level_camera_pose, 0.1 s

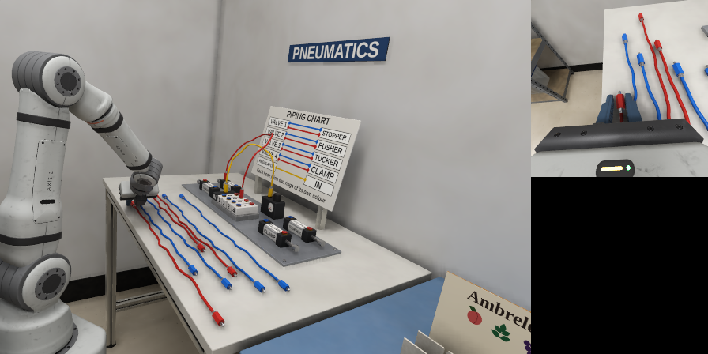R -404 402 1095, -41 66 63, 84 0 55, 20. Base. Camera 1240, 3 24 97, 99 -11 0
R399600524459566563584500555020 B500500500

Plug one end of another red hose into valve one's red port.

R399601524
